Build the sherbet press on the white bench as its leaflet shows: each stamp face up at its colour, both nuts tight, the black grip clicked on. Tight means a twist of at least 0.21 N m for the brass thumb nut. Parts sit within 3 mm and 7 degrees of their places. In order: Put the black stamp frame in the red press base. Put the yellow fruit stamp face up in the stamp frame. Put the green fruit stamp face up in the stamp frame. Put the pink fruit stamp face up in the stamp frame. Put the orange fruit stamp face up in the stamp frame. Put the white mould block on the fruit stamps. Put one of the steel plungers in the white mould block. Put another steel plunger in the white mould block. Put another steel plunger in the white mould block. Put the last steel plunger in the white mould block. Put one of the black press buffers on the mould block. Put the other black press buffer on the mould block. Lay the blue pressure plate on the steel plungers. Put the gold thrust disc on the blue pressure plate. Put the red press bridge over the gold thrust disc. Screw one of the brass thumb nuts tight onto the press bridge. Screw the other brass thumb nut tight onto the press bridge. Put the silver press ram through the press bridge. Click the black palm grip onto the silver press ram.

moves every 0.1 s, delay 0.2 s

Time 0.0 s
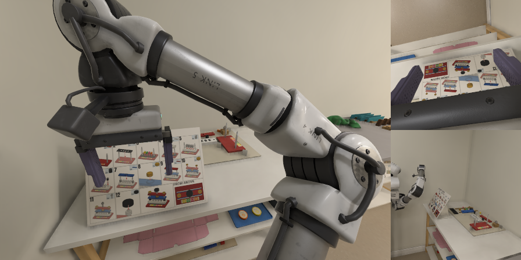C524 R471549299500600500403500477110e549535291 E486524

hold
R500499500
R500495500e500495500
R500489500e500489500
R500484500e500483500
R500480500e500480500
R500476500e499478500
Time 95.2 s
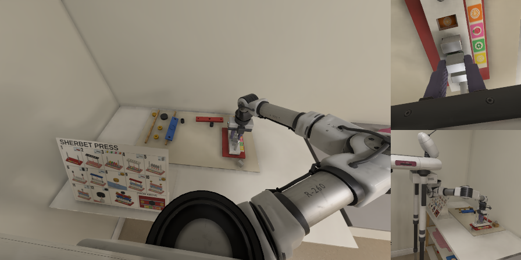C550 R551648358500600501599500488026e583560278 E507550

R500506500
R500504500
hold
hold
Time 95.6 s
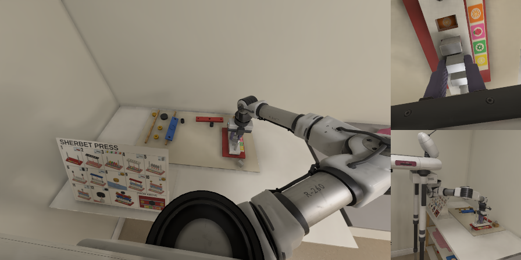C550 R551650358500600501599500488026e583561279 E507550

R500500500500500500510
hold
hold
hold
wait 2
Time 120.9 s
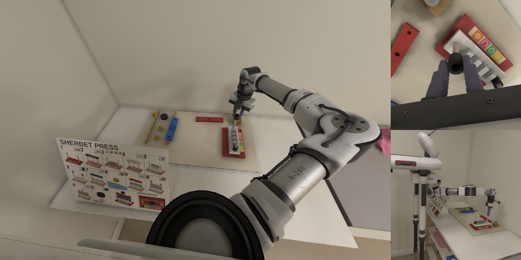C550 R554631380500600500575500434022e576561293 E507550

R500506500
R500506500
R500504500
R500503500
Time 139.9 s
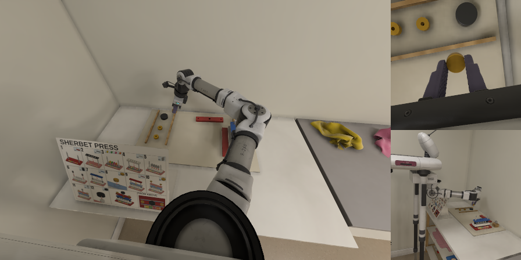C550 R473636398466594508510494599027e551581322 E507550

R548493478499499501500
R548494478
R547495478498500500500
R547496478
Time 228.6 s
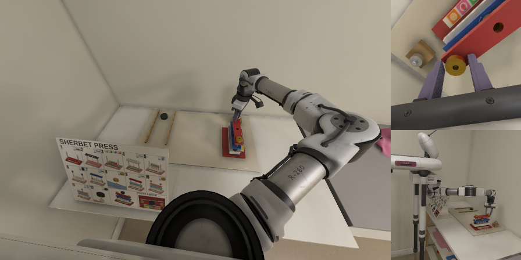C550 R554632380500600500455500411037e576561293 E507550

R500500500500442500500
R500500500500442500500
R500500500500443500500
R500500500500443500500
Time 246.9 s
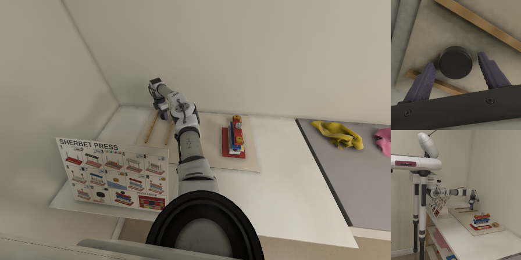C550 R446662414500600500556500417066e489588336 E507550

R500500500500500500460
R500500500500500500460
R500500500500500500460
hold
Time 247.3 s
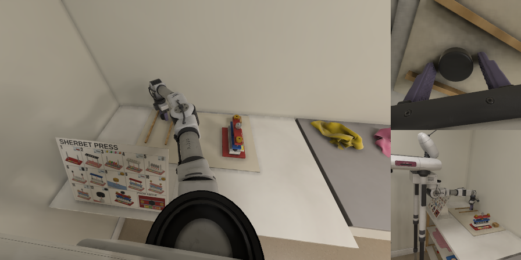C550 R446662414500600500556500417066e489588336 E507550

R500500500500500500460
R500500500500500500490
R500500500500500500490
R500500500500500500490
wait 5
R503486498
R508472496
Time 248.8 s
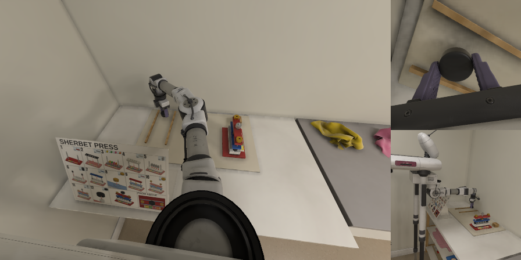C550 R452651411500600501556501417048e507578337 E507550

R545473478
R546476478
R546478478
R546478477
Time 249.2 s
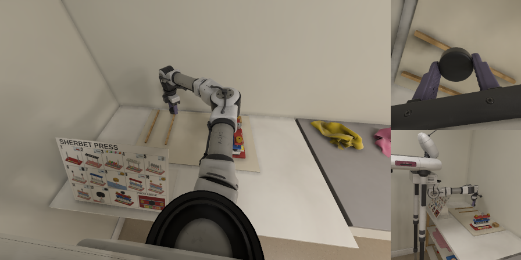C550 R471638401500600501556501417048e531568331 E507550

R547480477
R548481477
R548482477
R548484477
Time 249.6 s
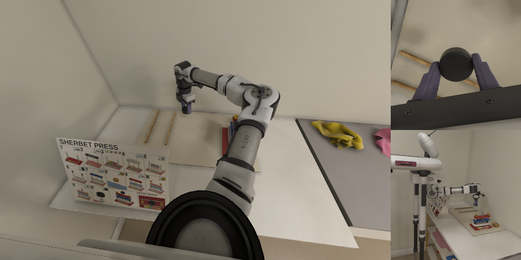C550 R491629391500600501557500418048e550561320 E507550

R549484477
R549485476e533496466
R549486476e531496464
R549488477
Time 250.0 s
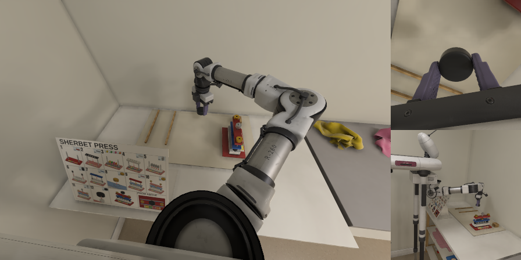C550 R512622381500600500557500417048e566557306 E507550

R549489477
R549491476
R549494476
R546498477
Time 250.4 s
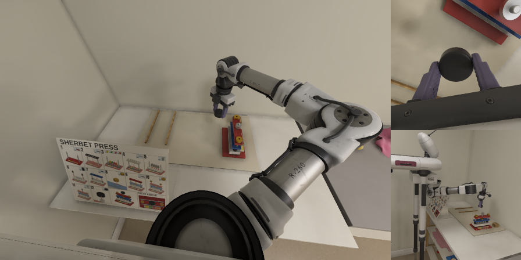C550 R533617371500600500557500418048e577555289 E507550

R535507483
R521514490
R509511495
R502504499500501500500
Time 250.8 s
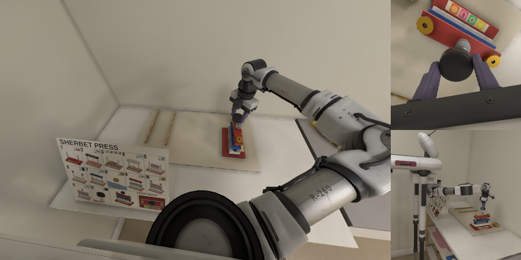C550 R551618362500600500557500418048e583556278 E507550

R500500500
hold
hold
R500502501
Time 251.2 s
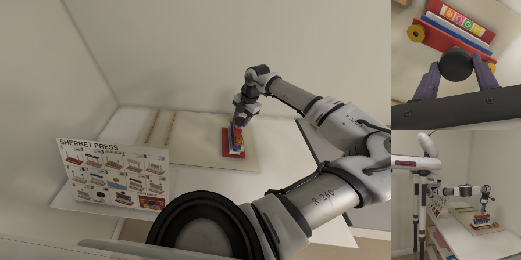C550 R552620361500600500556500417048e583557277 E507550

R500504501
R500505500
R500505500
R500505500
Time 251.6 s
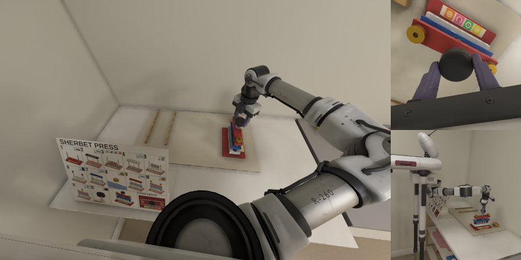C550 R552621362500600500556500417048e583558277 E507550

R499505500
R499505500
R500505500
R500504500
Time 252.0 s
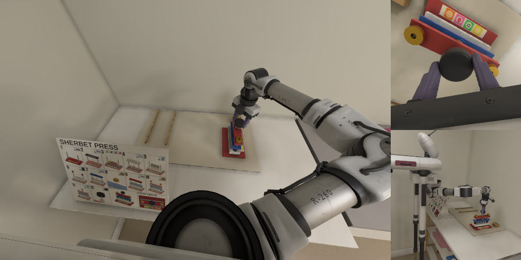C550 R552624362500600500556500417048e583559277 E507550

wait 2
R500503500
R500504500
R500505500
R500506500
R500507500
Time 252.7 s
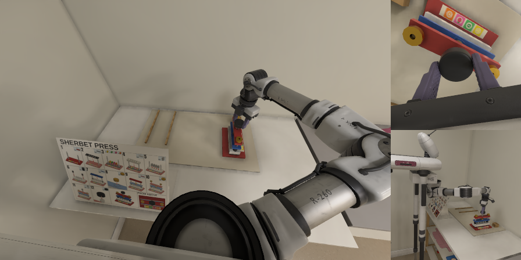C550 R552624362500600500556500417048e583559278 E507550

R500507500
R500507500
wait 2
R500504500
R500501500
R500498500
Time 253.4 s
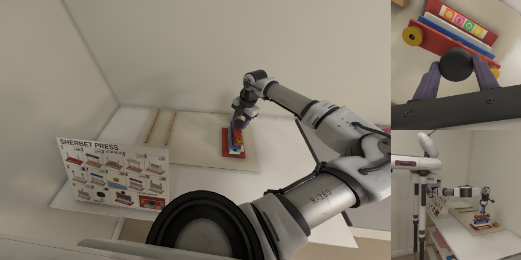C550 R552624362500600500556500417048e583559278 E507550

R500496500
R500496500
hold
hold
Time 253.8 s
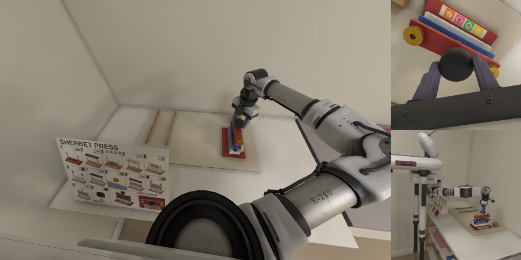C550 R552623362500600500556500417048e583558277 E507550

R500502500
R500504500
hold
hold
R500501500500500500511
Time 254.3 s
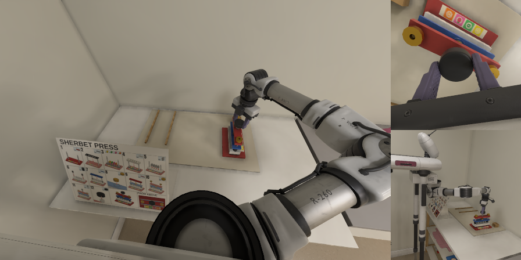C550 R552624362500600500556500417048e583559277 E507550

hold
hold
hold
hold
hold
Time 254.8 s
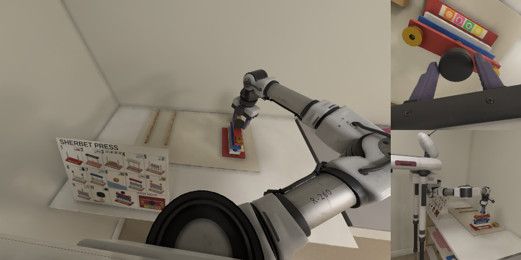C550 R552625362500600500556500417059e583559277 E507550

R500487500
R500475498
R499467487
R497466476500500500540
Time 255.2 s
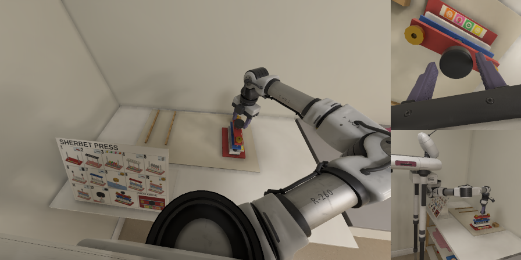C550 R552619361500600500556500417059e583556277 E507550

R496471466500500500540e504487471
R495479462500500500540
R496491468499500500540
R497500478499500501540
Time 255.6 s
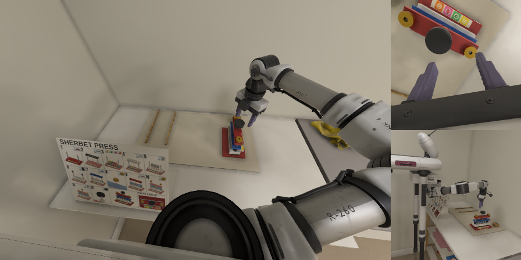C550 R550607348501600501556500417064e585550264 E507550

R499503489499500501531
R500502496
R500501499500500500500
hold
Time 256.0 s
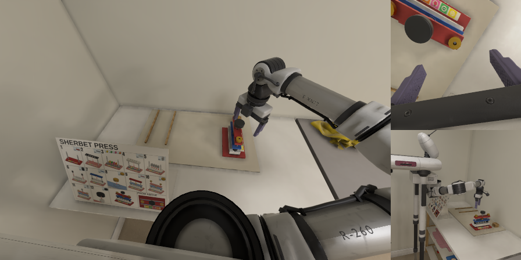C550 R550607342500600500556500417099e585549259 E507550

hold
hold
hold
hold
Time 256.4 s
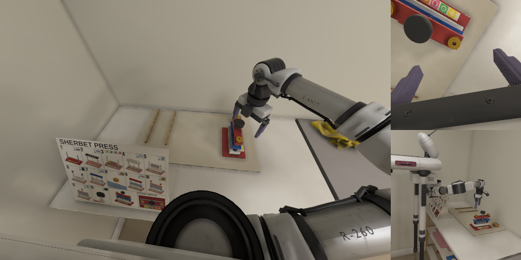C550 R550607342500600500556500417110e585549259 E507550

hold
hold
hold
hold
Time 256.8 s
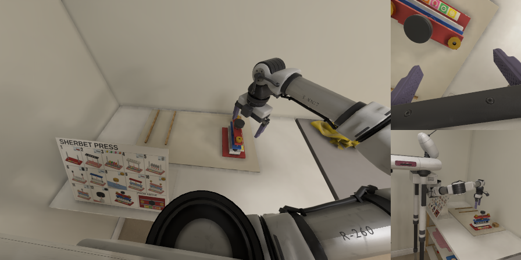C550 R550607342500600500556500417110e585549259 E507550

hold
hold
hold
hold
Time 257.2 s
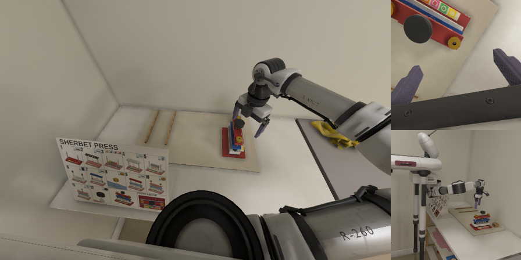C550 R550607342500600500556500417110e585549259 E507550

done
